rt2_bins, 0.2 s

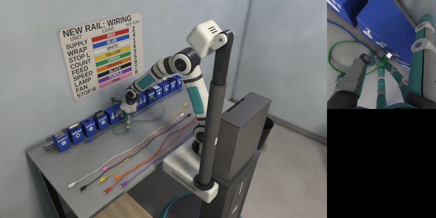R 625 72 54, 43 -1 -90, -21 -97 -9, 13, tips 0 -15 147, 108 -35 134, 8 12 147, -9 12 146, -105 -34 136. Base. Camera -408 812 969, 57 -60 -57, -72 -69 1

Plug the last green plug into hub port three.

0 128 128 131 124 133 128 255 128 128 128 128 128 128 128 128 128 128 128 128 128 128 128 128 128 128
